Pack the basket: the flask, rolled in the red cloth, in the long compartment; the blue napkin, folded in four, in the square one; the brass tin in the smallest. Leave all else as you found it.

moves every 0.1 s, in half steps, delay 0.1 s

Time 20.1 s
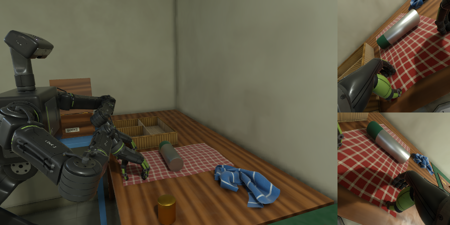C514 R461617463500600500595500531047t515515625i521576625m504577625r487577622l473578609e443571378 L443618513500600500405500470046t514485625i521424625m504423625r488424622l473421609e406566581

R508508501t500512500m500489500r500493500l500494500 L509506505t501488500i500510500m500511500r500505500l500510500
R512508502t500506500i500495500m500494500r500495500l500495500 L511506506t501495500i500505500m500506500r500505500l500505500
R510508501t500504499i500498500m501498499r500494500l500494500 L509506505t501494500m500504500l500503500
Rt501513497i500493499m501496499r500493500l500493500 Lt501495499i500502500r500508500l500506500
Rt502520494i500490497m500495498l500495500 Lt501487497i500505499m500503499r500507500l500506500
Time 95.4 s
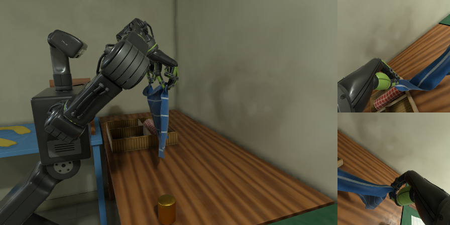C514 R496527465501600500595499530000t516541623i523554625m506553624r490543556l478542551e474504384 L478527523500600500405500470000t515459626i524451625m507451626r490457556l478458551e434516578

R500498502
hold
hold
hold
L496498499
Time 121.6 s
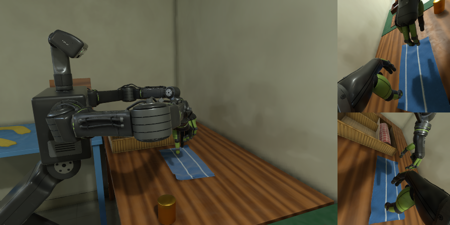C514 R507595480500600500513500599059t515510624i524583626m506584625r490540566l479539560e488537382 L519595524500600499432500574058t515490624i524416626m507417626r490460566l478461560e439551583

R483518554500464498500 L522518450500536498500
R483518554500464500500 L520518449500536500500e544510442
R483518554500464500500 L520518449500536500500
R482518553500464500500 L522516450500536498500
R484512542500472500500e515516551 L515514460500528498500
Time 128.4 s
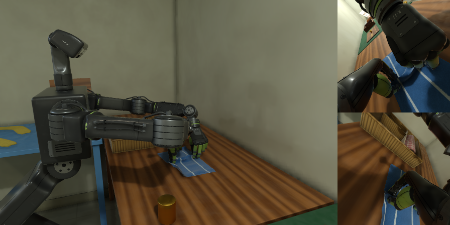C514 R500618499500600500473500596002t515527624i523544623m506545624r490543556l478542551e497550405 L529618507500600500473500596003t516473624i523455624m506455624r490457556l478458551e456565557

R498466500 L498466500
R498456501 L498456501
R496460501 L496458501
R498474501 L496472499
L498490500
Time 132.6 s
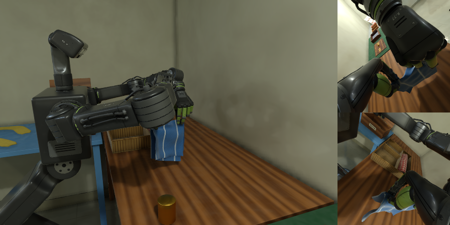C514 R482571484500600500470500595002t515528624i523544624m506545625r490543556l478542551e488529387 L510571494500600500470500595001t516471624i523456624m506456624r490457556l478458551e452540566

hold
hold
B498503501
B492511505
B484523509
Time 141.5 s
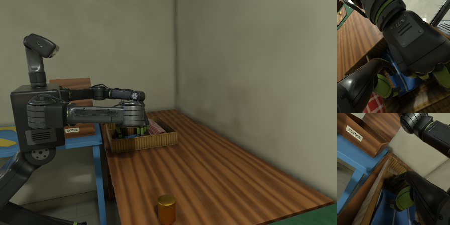C514 R423611571490594532472466590041t515519625i524575626m506575626r490541564l479540558e462554465 L452611576490594532472466590041t515481624i524425626m506425625r490459564l478460558e386554614

Ll501500501
Rr500499501l500500501 Ll501500501
Lr500501501
Ll500501501
hold
R499486497 L499488497
R499460496 L499462496l501500500
R500438494 L501438492
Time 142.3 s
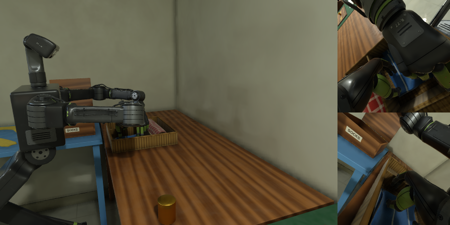C514 R424609571490594532472466590042t515518625i524575626m506576626r490540566l478540559e462554465 L452609576490594532472466590041t515482624i524425626m506425625r490460566l478461560e386554614

R499432491 L501430492
R499432491e500444487 L501430492
R501432492e498466495 L501432492e509462493
R500442494e498462489 L498444493
R498466495 L499466496
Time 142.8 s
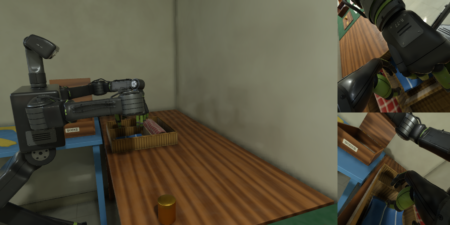C514 R424590569490594532472466590042t515518625i524575626m506576626r490540566l478540559e462539462 L452590574490594532471466590041t515482624i524425626m506425625r490460566l479461560e387544613

hold
hold
hold
hold
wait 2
R496500499 L498500499
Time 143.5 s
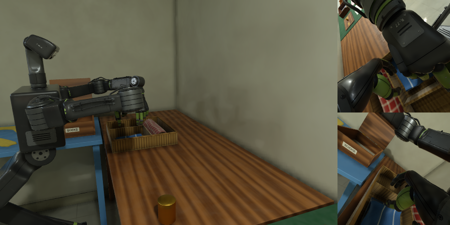C514 R424589569490594532472466590042t515518625i524575626m506576626r490540566l478540559e462538462 L452589574490594532471466590041t515482624i524425626m506425625r490460566l479461560e387544613

hold
R498498499
hold
R499496497t500498500i500503500m500502500 L498496499
R507486479496504499500t500486500i500515500m500514500 L495484515493490495500
R519470454492510497500t500474500i500526500m500525500 L493470536482480491500
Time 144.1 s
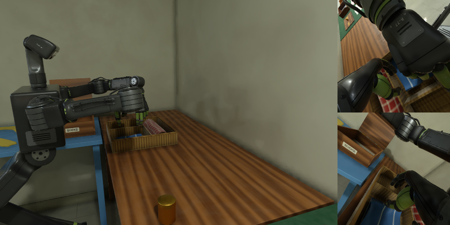C514 R424589569490594532472467590045t515517625i524577626m506577626r490540566l478540559e462538462 L452589574490594532471467590042t515482624i524425626m506425625r490460566l479461560e387544613

R523462442488512498500m500521499 L489462547476476489500
R523462440486512497500 L489460547477474487500
R526464439486514497500e492460446 L491460548479474488500
R527466435488514498500m500501500e489464443 L491464548478474490500
R530472428490516499500e486476433 L495470545482476491500
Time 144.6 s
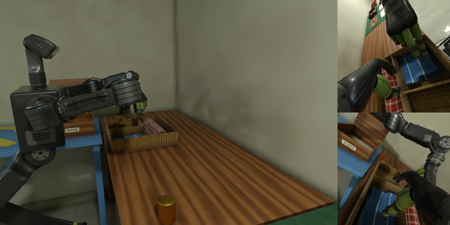C514 R433579551496598522484478596094t515493624i524601626m506601625r490540566l478540559e460527445 L450579588497600507445492583042t515482624i524425626m506425625r490460566l479461560e371545623

R532482418489518500500e483488422 L496476541487478493500
R536490405491520501500e478498407 L499478538491480495500
R540498393493522502500e470510394 L502482537495480496500
R543504386495524502500e460520386 L504488536498482499500
R544506384496526501500e449528386 L505488534500482500500
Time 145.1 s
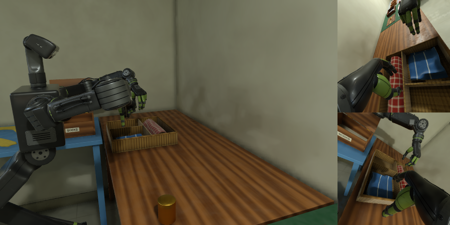C514 R443577528499599516501484599094t515492624i524601626m506601625r490540566l478540559e455527424 L450574597500600500431501573042t515482624i524425626m506425625r490460566l479461560e364545626

R544508384496526501500e441536392 L504490536502482501500
R544510384495526502500e433542397 L504492537502482501500
R546508383495526502500e425542407 L504490536500482500500
R546508383495524502500 L504490536500482500500
R546508385495524502500 L504490536500482500500
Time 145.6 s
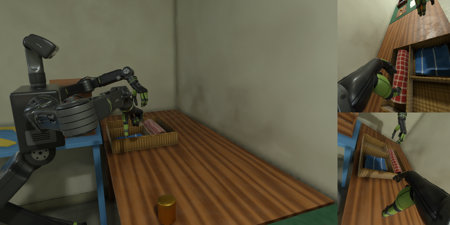C514 R457579493501599512528488595094t515492624i524601626m506601625r490540566l478540559e434540390 L452572608500600500419500558042t515482624i524425626m506425625r490460566l479461560e362544627

R546508385493526502500 L504490537500482500500
R546508385493526502500 L504490537500482500500
R546508383495526502500 L504490537503482499500
R546508383496526501500 L502490535503482499500
R544506384494526500500e444532480 L502490535500482500500
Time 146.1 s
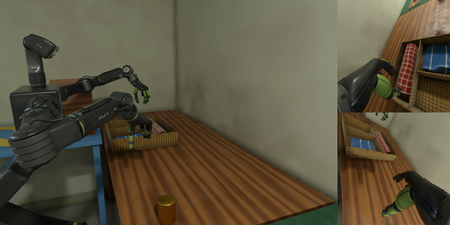C514 R470582462501600508550492586094t515492624i524601626m506601625r490540566l478540559e413551378 L453570618500600500410500544042t515482624i524425626m506425625r490460566l479461560e361543627

R544506384493526502500e454530486 L504490537500482500500
R546508385495526502500e465524492 L504490537500482500500
R546508385495526502500e472520494 L504490537500482500500
R546508385496526501500e480514497 L504490536500482500500
R545506387496526501500 L504490536501482498500
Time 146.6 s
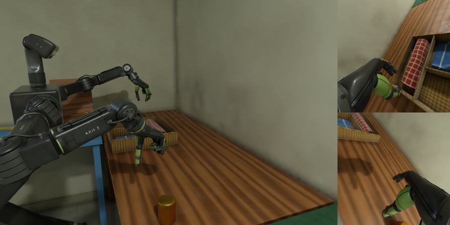C514 R482584433501600505568496573094t515492624i524601626m506601625r490540566l478540559e405557375 L454568628500600500404500529042t515482624i524425626m506425625r490460566l479461560e361541627

R543506386495526502500 L504490537501482498500
R543508386493526502500 L503492539500482500500
R544506388494526500500 L504492537500484500500
R529504425496516501500 L502494524500490500500
R510498472498506499500
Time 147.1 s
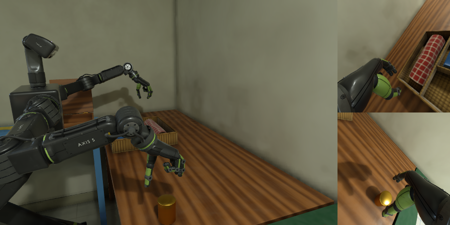C514 R494587403500600501584500555094t515492624i524601626m506601625r490540566l478540559e403556375 L455566637500600500401500514042t515482624i524425626m506425625r490460566l479461560e362540626

hold
L497498501
hold
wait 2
R499498504 L497498501
hold
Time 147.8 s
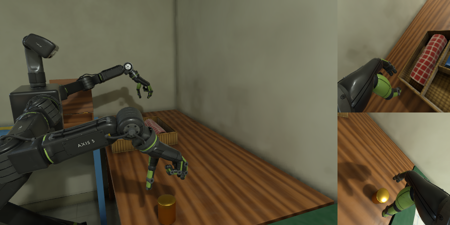C514 R495587402500600500584500554094t515492624i524601626m506601625r490540566l478540559e404556375 L455565638500600500401500513042t515482624i524425626m506425625r490460566l479461560e363540626

hold
hold
R499526504e500506500
R499554504e492512499
R499562504
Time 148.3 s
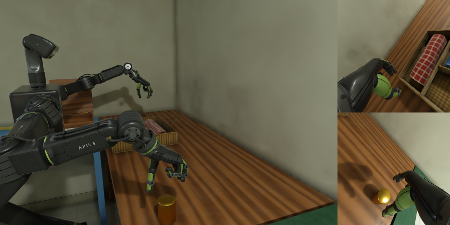C514 R495593402500600500584500554094t515492624i524601626m506601625r490540566l478540559e403557375 L455566638500600500401500513042t515482624i524425626m506425625r490460566l479461560e363540626

R499554504 L499498502
R499552504
R499548502
R498542499
R498536499
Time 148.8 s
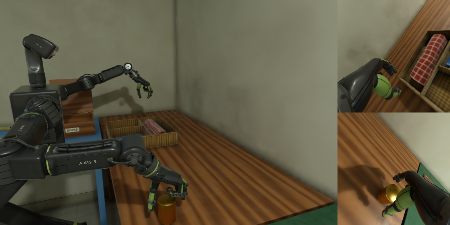C514 R495606403500600500584500554094t515492624i524601626m506601625r490540566l478540559e402557375 L455565638500600500401500513042t515482624i524425626m506425625r490460566l479461560e363540626

R497522501
hold
hold
Rt500505500i500497500m500495500
hold
Rt500504500i500497499m500495500
